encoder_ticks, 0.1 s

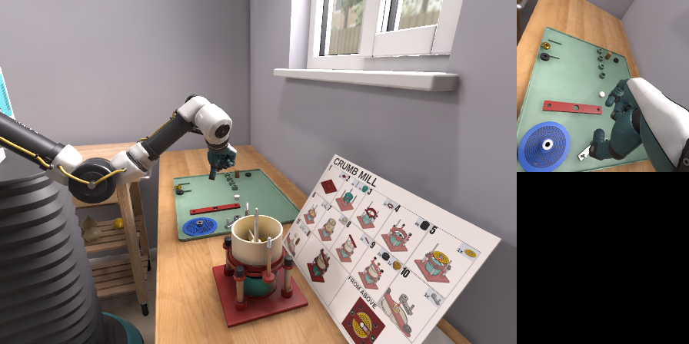R joints 43 10 84 44 -102 -39, 575 -190 166, -6 8 -99, 58 81 3, 25, tips 16 19 106, 16 75 107, 6 43 75, -10 40 66, -22 39 60. Torso joints 370. Base. Camera 304 -959 490, 45 82 -36, 88 -48 1
2533,2156,3005,2546,883,1605,25,16,19,106,16,75,107,6,43,75,-10,40,66,-22,39,60,370,0,0,2048

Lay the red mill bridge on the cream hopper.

2597,2114,2886,2544,847,1512,25,16,19,106,16,75,108,7,43,74,-10,40,66,-21,39,60,370,0,0,2048
